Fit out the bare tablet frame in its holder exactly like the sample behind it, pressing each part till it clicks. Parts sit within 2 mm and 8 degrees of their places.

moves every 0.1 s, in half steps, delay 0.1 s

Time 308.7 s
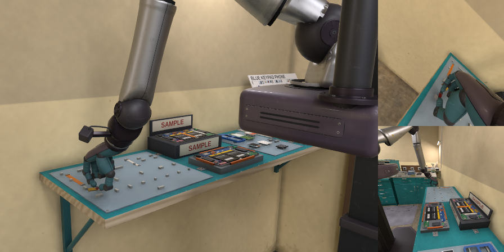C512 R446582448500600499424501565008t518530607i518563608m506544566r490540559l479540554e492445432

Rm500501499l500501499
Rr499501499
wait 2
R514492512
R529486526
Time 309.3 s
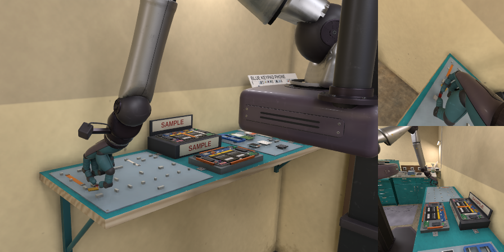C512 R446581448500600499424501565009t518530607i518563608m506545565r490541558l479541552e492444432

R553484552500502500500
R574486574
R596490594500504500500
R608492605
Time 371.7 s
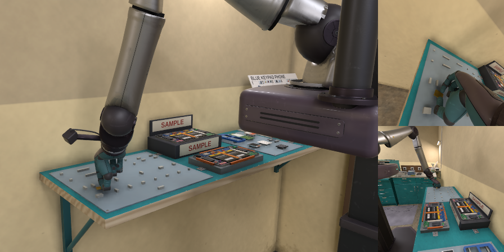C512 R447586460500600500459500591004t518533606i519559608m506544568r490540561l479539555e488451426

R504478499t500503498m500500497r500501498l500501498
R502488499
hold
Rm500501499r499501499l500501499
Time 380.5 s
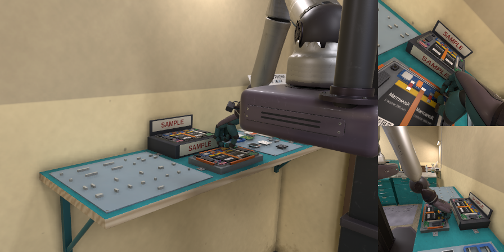C512 R535581543500600500432500574000t517536607i518558608m506543575r490540567l479539560e569446501

R500500498
R500504498
R500506498
R500508498
R500512498
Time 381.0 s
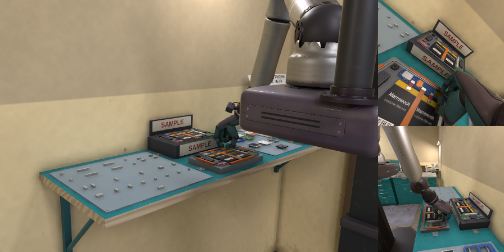C512 R535582543500600500432500574000t517536607i518558608m506543575r490540567l479539560e569446501

R501520496
R501526496
R501532496
R501532496t501501501
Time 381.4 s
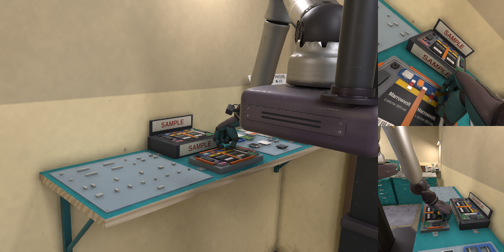C512 R535583543500600501433499574000t517536604i519559606m506543575r490540567l479539560e568448502

R501528496498500500500t500504500i500497500m500500498r500500498l500500499
R501514496m500500497r500500497l500501498
R500500498
R500496500t501503501
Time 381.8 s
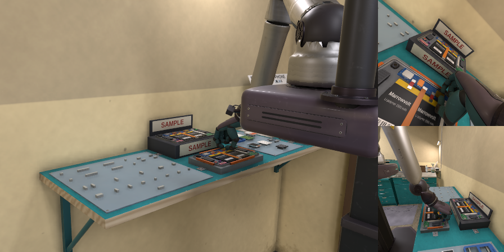C512 R535583543500600501433499574000t517537604i519558606m506544572r490540564l478540558e569448502

R502490500
R502474500l501500499
R502458499t500501500m500500499
R502460499t499497502i499502502m500500502r500500502l500500501
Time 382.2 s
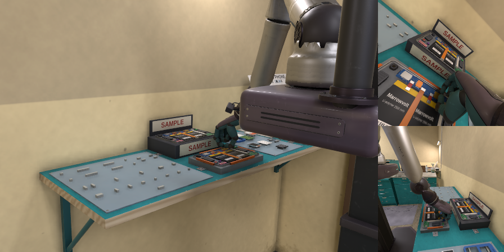C512 R535581544500600500433500574000t518539605i519556606m506543572r490540564l479540557e569447502

hold
Rl500500502
Rm500500502
hold
Rl500499501
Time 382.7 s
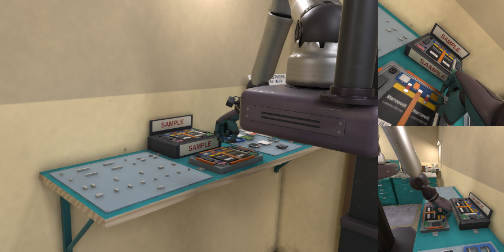C512 R535577544500600500433500574000t517536607i518558608m507543574r490540566l479540559e571443499

R494498492
R485498484
R467500465
R445506445
R428512431
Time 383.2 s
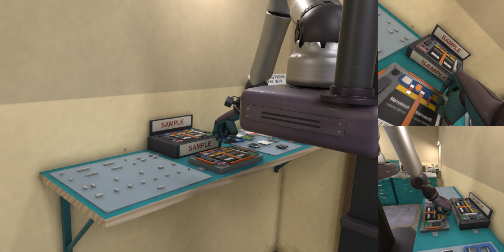C512 R532577540500600500433500574000t517536607i518558608m507543574r490540566l478539560e564442499

R424516426
R436514435502500500500
R454514452
R474510471
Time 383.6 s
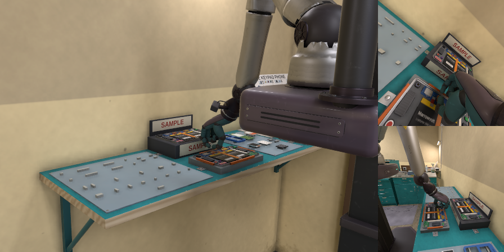C512 R519580529500600500432500574000t517536607i518558608m507543574r490540566l478539560e548442496

R487506485
hold
hold
hold
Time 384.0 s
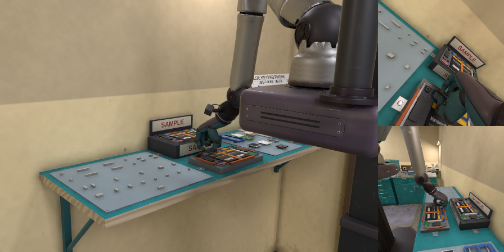C512 R517581526500600501433499574000t517536607i518558608m507543574r490540566l478539560e545443496

R500502498498500500500
R500506498
R502508500
R502508500
R502508499
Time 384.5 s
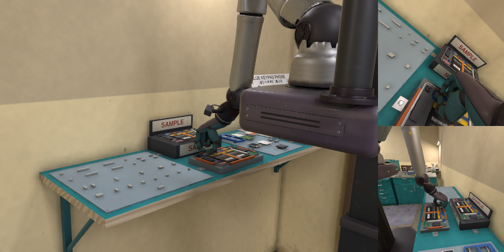C512 R517582526500600500433500574000t517536607i518558608m507543574r490540566l478539560e545444497

R500508498
R500510498
R500514498
R500516498t501500500
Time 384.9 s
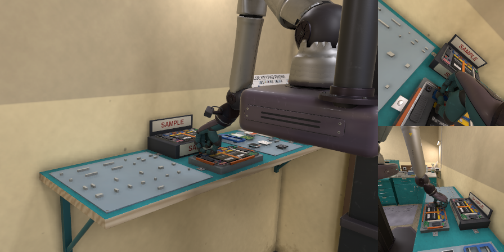C512 R517583527500600500433500574000t517536606i518558608m507543575r490540566l478539560e545445497

R501522496
R501528496t501503499i501498499m500500499l501500499
R503532497i501497500m500500498r500500498l501501498
R501534496m500500497
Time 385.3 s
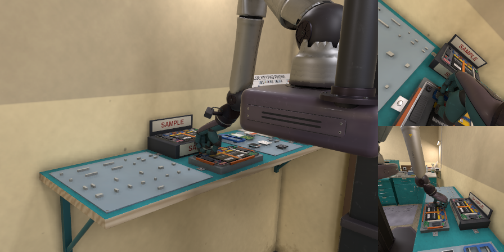C512 R517583527499600501433499574000t517535604i519558606m507543574r490540566l478539560e545445497

R501528494r500501498l500501498
R501514494i499499502
R501498494t500502502m500500499r500500499l500500499
R503494497t501503502i500498502r500500499l500500499
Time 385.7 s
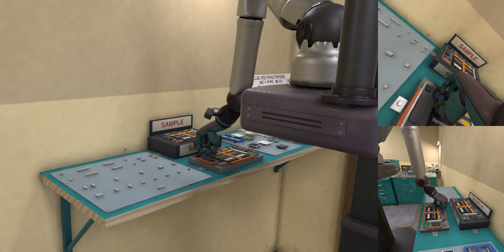C512 R517584527499600500433499574000t517537603i519556604m507543572r490541563l479540557e545445497

R502490500
R504474501t501504500i501497500m500501498r500501499l500500499
R502458500t500496502i499504502m500500502r500500502l500499503
R502460499m500500504r500499503
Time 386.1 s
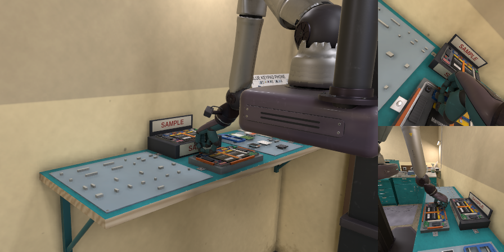C512 R517581527500600500433500574000t518540604i520554606m507544570r490541562l478540556e547442496

Ri499504502
Rr500500502
hold
hold
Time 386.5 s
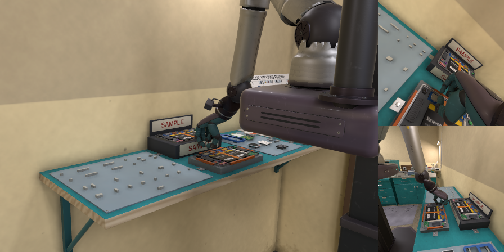C512 R517578527500600500433500574000t518535606i519558608m507543574r490540566l478539560e547440494

hold
hold
hold
R502500500
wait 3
R513488497t500494500i499506499
R529476499t499486500i498516500
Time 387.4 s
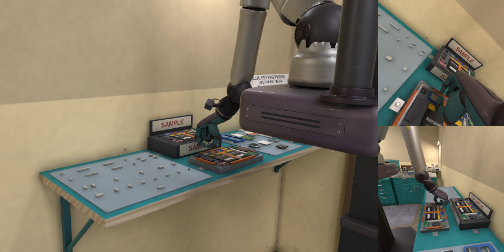C512 R517577527500600500433500574002t518534606i518559608m507543574r490540566l478539560e548439495

R558462498t499485501
R583452498
R605446499t499495500
R618440498
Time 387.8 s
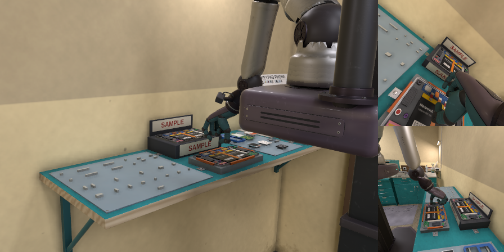C512 R529570527500600500433500574024t517520607i517574608m507543574r490540566l478539560e560433492

R626438498
R626438498
R616444496
R602454496
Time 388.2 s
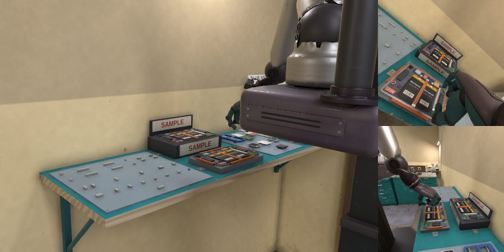C512 R550560527500600500433500574025t516519606i517574608m507543574r490540566l478539560e582425483

R575470496500498500500
R550484498
R525494498
hold
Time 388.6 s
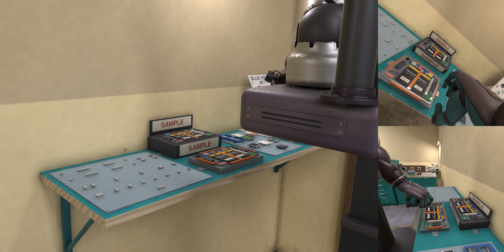C512 R561556527500600500432500573025t516519606i517574608m507543574r490540566l478539560e590423478

hold
hold
hold
hold
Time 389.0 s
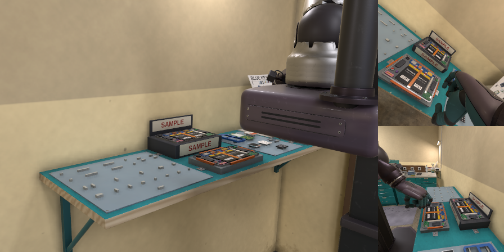C512 R561556527500600500432500573025t516519606i517574608m507543574r490540566l478539560e590423478

hold
hold
hold
hold
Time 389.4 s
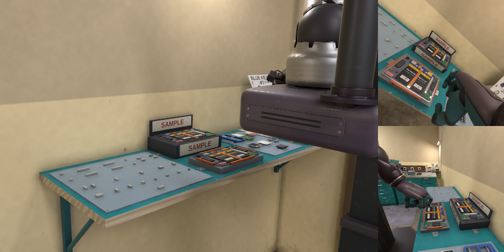C512 R561556527500600500432500573025t516519606i517574608m507543574r490540566l478539560e590423478

done
